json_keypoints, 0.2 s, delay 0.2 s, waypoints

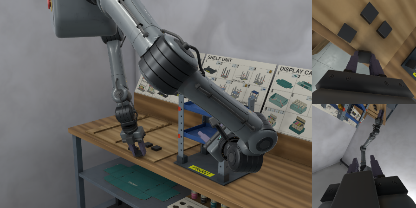R 312 -283 340, -2 100 0, -74 -2 -68, 38. L 257 338 26, 32 14 -94, 80 -57 18, 34. Base. Camera -149 -1321 754, 27 92 -28, 96 -28 -1
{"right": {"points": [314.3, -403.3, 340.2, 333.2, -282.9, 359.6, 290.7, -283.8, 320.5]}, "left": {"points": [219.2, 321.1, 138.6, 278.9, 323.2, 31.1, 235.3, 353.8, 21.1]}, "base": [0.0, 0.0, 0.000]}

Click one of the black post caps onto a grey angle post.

{"right": {"points": [314.2, -403.1, 340.3, 332.9, -282.7, 359.7, 290.8, -283.6, 320.3]}, "left": {"points": [238.8, 313.3, 243.0, 276.4, 310.6, 128.6, 264.8, 326.6, 126.2]}, "base": [0.4, 0.3, 0.001]}
